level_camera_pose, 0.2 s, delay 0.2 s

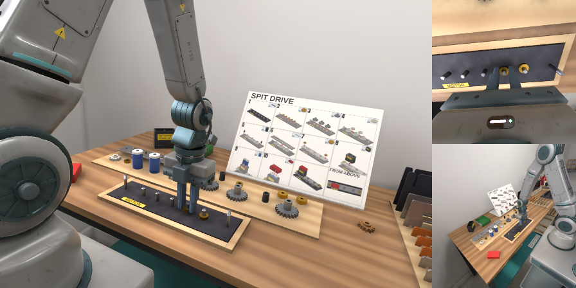R -39 338 530, 1 100 0, 90 -1 -43, 20. Base. Camera 1220, 3 32 95, 100 -9 0
R490585382501600500590499457020 B500500500

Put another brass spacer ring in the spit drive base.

R490586382501600500590499457012
